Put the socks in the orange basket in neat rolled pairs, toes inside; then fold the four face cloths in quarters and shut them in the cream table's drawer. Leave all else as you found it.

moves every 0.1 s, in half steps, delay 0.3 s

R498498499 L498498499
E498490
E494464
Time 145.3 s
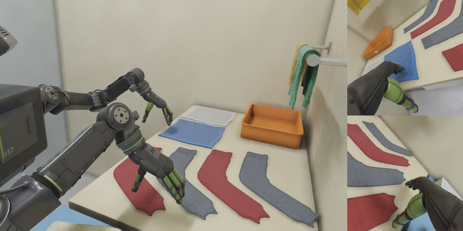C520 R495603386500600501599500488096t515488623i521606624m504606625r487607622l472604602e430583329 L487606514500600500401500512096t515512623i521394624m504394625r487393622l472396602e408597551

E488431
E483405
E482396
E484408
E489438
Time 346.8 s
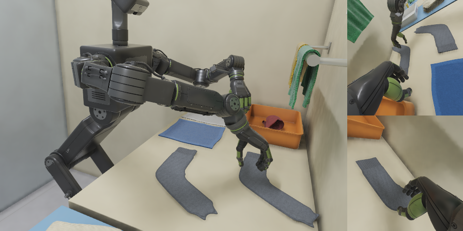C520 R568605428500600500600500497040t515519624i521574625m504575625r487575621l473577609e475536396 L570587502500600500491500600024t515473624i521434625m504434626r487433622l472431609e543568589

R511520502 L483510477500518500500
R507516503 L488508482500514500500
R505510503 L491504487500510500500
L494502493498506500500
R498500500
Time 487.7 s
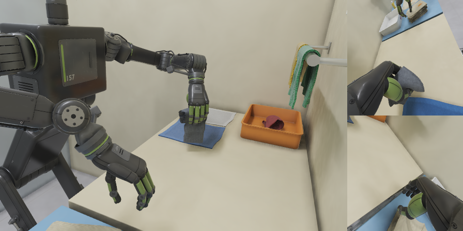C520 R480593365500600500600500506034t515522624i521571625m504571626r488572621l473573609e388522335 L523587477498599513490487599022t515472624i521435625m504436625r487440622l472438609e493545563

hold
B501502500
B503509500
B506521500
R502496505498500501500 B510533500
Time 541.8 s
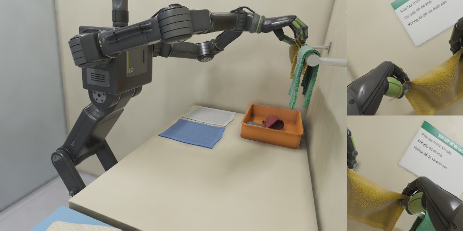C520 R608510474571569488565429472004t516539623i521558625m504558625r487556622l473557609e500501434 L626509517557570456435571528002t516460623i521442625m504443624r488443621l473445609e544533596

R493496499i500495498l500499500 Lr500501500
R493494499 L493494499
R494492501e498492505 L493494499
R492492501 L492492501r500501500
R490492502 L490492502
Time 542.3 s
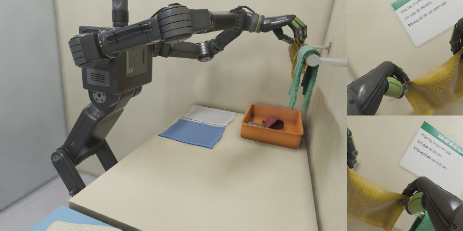C520 R608509475571569488565429472003t516539623i521558625m504557625r487555621l472555609e500501434 L626508517557570456435571528002t516460623i521442625m504443624r488444621l473445609e544533596

R489492500 L490490502
R493494499 Lr500501500
hold
hold
Lr500501500
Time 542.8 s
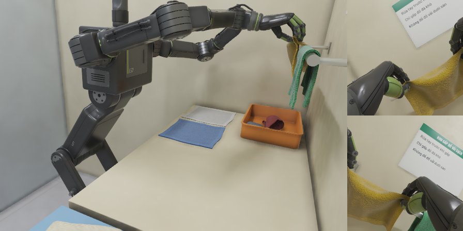C520 R606508475571569488565429472003t516539623i521558625m504557625r487555621l472555609e499499434 L624507518557570456435571528002t516460623i521442625m504443624r488446621l473445609e543532597

hold
hold
Lr500501500
hold
hold
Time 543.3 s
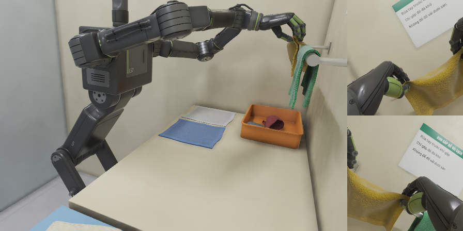C520 R607508475571569488565429472003t516539623i521558625m504557625r487555621l472555609e499499434 L624507517557570456435571528002t516460623i521442625m504443624r488447622l473445609e543532597

Lr500501499
hold
hold
Lr500499500
hold
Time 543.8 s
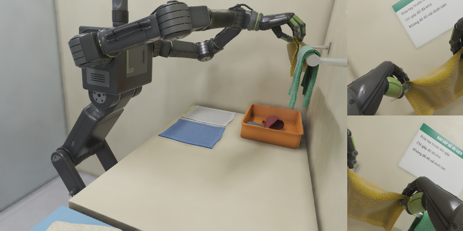C520 R607508475571569488565429472003t516539623i521558625m504557625r487555621l472555609e499499434 L624507517557570456435571528002t516460623i521442625m504443624r488448621l473445609e543532597

hold
hold
R496494500t500509497i500493498m500497499 L496494500t500492497i500507498m500502499
R495490498t501511496i500492498m500496499 L496490500t500489496i499509497m500503499
R495482498t501512496 L496482500
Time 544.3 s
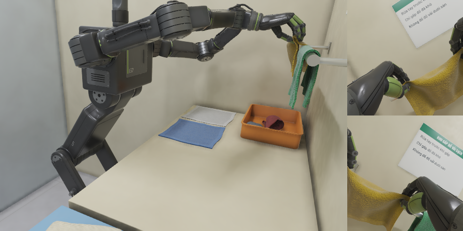C520 R607508475571569488565429472003t516539623i521558625m504557625r487555621l472555609e499499434 L624507517557570456435571528002t517460623i521442625m504443624r488448621l473445609e543532597

R492476497i499492497l500499500 L493476499t500488496
R490468498t501513495i499491497m500496498 L490468502i500509497m500503499
R488464497l500499500 L488464503l500501500
R484458498 L486460504i500510497
R480456500 L483458505t500488495
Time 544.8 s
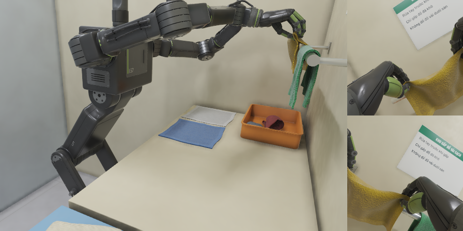C520 R606504475571569488565429472002t516540623i521557625m504556625r487555621l472554609e499497434 L624502518557570456435571528001t516459623i521443625m504444624r488448621l473445609e544530596

R477456502e491474504 L476456506m500504499
R474454505 L473456508i499510496l500501500
R468456507 L467456510t500487495
R463460510 L465462511
R460470509 L464470512
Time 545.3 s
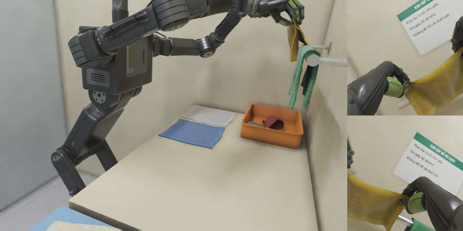C520 R602493475571569488565429472002t516539623i521557625m504556625r487555621l472554609e496491434 L620492520557569456435571528000t517459623i521443625m504445625r488448621l473447609e544525596

R460478509 L462482512
R459492505 L458494510e488498523
R455504507 L455506507e485502526
R451514504e485494480 L453516503e482506530
R451520502 L452520501
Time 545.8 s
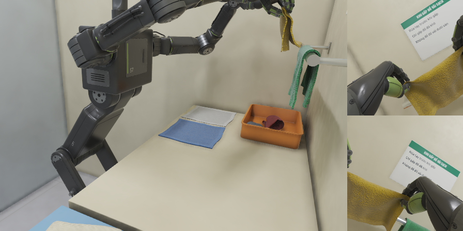C520 R592486478571569488565429472002t516539623i521557625m504556625r487555621l472554609e493487432 L610486523557569456435571528000t517459623i521443625m504445625r488448621l473447609e542523600

R455520498 L455520498
R461526495501500502500 L463524495501500502500
R469528494502500505500 L471526493502500505500
R473528492504500509500 L475528493504500509500
R476530491505500511500 L475530493505500511500
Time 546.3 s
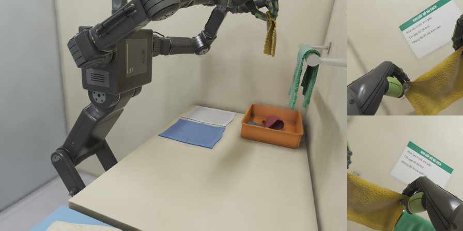C520 R580491479571569488564429472002t516539623i521557625m504556625r487555621l472554609e489486425 L599492523557569456435571528000t517459623i521443625m504445625r488448621l473447609e538525606

R476532491505500511500 L474532492506500508500
R476536491504500509500e496508486 L478536490506502508500
R478540490504500509500e496510486 L480538489504500509500
R484540489504500509500 L483538490504500509500
R488538488504500509500 L487534490504500509500
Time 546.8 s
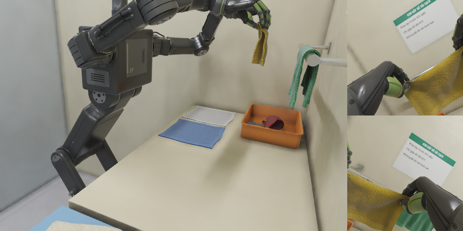C520 R574501477565576491570436469002t516539623i521557625m504556625r487555621l472554609e488489421 L593501521551576459430564531000t517459623i521443625m504445625r488448621l473447609e537526608

R490530491503500507500t501514495 L492530491503500507500
R492524492502500505500 L492524491502500505500
R495514493l500499500 L493514494
R496508495m500496499 L496506495
hold
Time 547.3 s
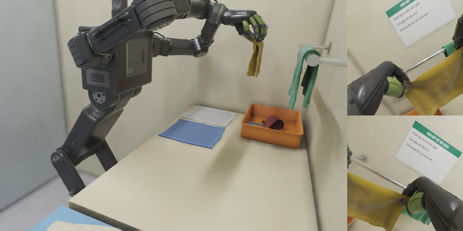C520 R572511474559580493575442467002t516539623i521557625m504556625r487555621l472554609e487493417 L591511519545580461425558532000t517459623i521443625m504445625r488448621l473447609e537529608

Ri500491497
Rm501495498
hold
Ri499491497
hold
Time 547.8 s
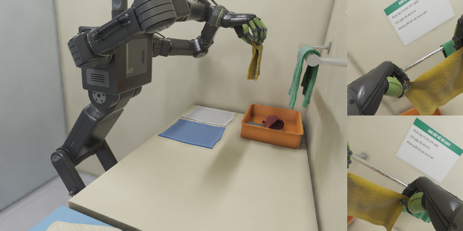C520 R572512474559580493575442467002t516539623i521556625m504555625r487555621l472553609e487494417 L591512519545581462425558533000t517459623i521443625m504445625r488448621l473447609e537529608

hold
hold
hold
hold
hold
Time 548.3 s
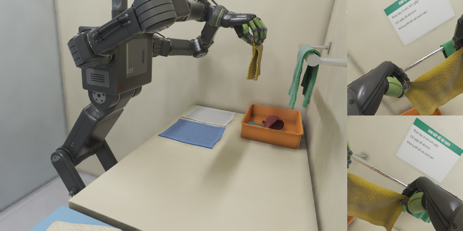C520 R572512474559580493575442467002t516539623i521556625m504555625r487555621l472553609e487494417 L591512519545581462425558533000t517459623i521443625m504445625r488448621l473447609e537529608

B497495500
B491485500
L491496495 B483472500
B477461499
B472453498
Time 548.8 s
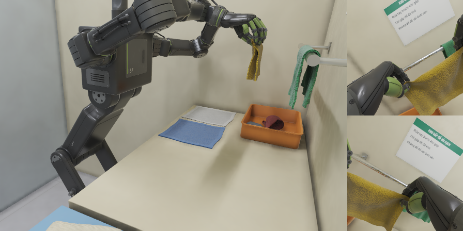C520 R571512474559581493575442468002t516539623i521556625m504555625r487555621l472553609e487494416 L590512519545581461425557532000t517459623i521443625m504445625r488448621l473447609e536529608

B470449498
B469448499
B472452500
B475459500
B481469499
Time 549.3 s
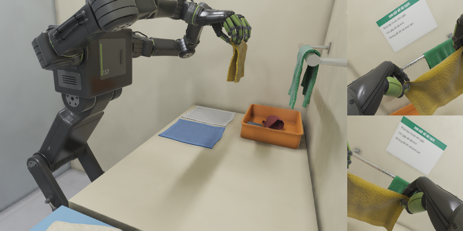C520 R545511454559580493574442467002t516539623i521556625m504555625r487555621l472553609e461494398 L564511499545580462425558533000t517459623i521443625m504445625r488448621l473447609e512529589

B488480499
hold
hold
hold
hold
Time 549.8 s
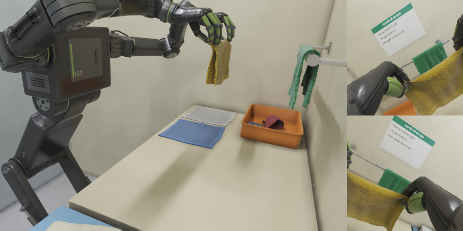C520 R530512444559580493574442467002t516539623i521556625m504555625r487555621l472553609e448494388 L550511489545580462425558533000t517459623i521443625m504445625r488448621l473447609e498529579

R489496496500500500500
hold
hold
hold
hold
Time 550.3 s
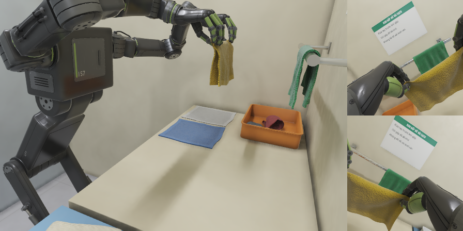C520 R532512445559581493575442467002t516539623i521556625m504555625r487555621l472553609e448494388 L551512490545580461425558533000t517459623i521443625m504445625r488448621l473447609e498529580

hold
hold
hold
R494496496
hold
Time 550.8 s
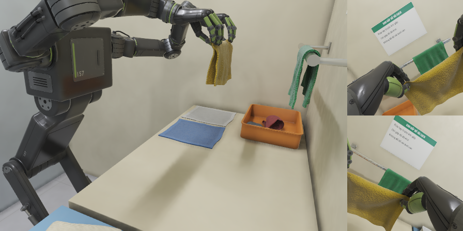C520 R532512445559581493575443467002t516539623i521556625m504555625r487555621l472553609e448494388 L552512490545581461425558533000t517459623i521443625m504445625r488448621l473447609e498529580

hold
hold
hold
hold
hold
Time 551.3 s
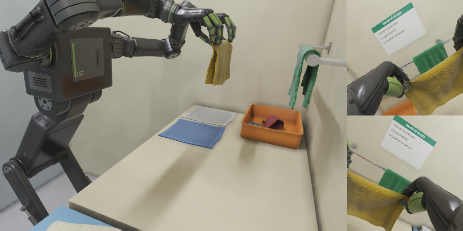C520 R532512445559581493575442467002t516539623i521556625m504555625r487555621l472553609e448494388 L551512490545580461425558533000t517459623i521443625m504445625r488448621l473447609e498529580

hold
hold
hold
hold
hold
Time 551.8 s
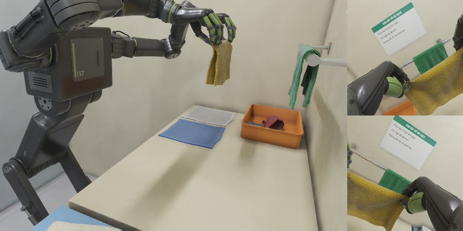C520 R532512445559581493575442467002t516539623i521556625m504555625r487555621l472553609e448494388 L551512490545581461425558533000t517459623i521443625m504445625r488448621l473447609e498529580

hold
hold
hold
hold
hold
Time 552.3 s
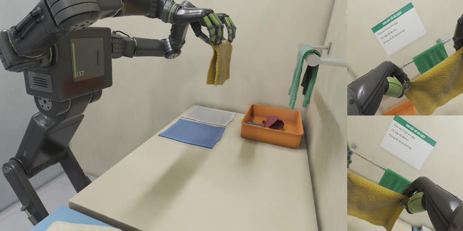C520 R532512445559581493575442467002t516539623i521556625m504555625r487555621l472553609e448494388 L551512490545581461425558533000t517459623i521443625m504445625r488448621l473447609e498529580

hold
hold
hold
hold
hold
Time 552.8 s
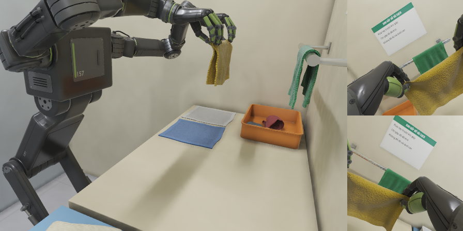C520 R532512445559581493575442467002t516539623i521556625m504555625r487555621l472553609e448494388 L551512490545581461425558533000t517459623i521443625m504445625r488448621l473447609e498529580

hold
hold
hold
hold
hold
R496500495 L496498495
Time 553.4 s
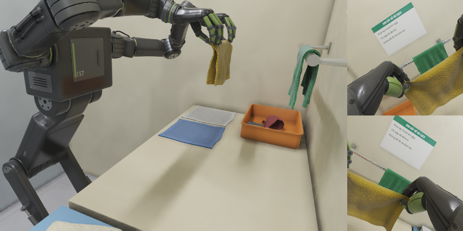C520 R532512445559581493575442467002t516539623i521556625m504555625r487555621l472553609e448494388 L551512490545581461425558533000t517459623i521443625m504445625r488448621l473447609e498529580

R495502494 L494500492
R492506488 L492506486
R490510483 L490510483
R489514474 L489514476
R486518469501500502500 L487518471501500502500
R484522463 L486522464
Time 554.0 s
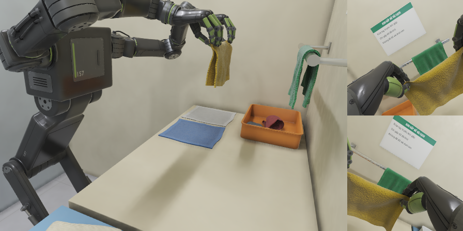C520 R531514443559581493575442467002t516539623i521556625m504555625r487555621l472553609e447495386 L550513488545581461425558533000t517459623i521443625m504445625r488448621l473447609e499530578

R484526459 L485526461
R483530457501500502500 L483530457
R483532457e471516465 L482532455501500502500
R482534455501500502500 L483532457
R482534455 L481534458
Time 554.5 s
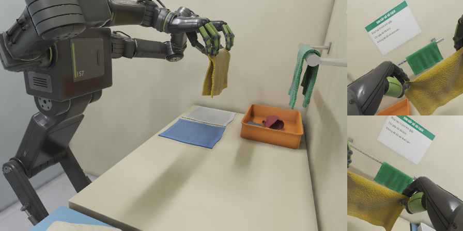C520 R528520433558581493576444467002t516539624i521556625m504555625r487555621l472553609e441500378 L548521478544581462425557533000t517459623i521443625m504445625r488448621l473447609e503533572

R483536457501500502500 L482534460501498502500
R484536459 L483534457
R484534459501500502500 L484534459501500502500
R482536460 L485536461
R483536462501500502500 L486536463e508516468
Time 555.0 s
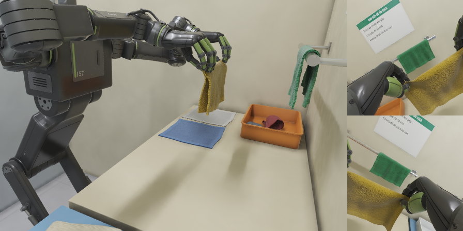C520 R525529423557582494576445467002t516539624i521556625m504555625r487555621l472553609e435505371 L544529468543582462424555533000t517459623i521443625m504445625r488448621l473447609e506537565

R483538462e468522477 L483538462501500502500
R485536461e466520478 L484536463
R486538463501500502500e466522478 L486536463
R484540465e470524483 L486538464501500502500
R484538465501500502500 L486538464
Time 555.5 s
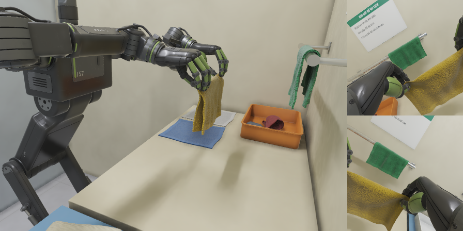C520 R520541411556583494577446467002t516539624i521556625m504555625r487555621l472553609e425513362 L540541456542583463423554534000t517459623i521443625m504445625r488448621l473447609e509543554

R484540465 L485540467
R487538466 L485540467501500502500
R485540467501500502500 L486540469
R485542467 L486540469
R486542469 L486542469499500503500
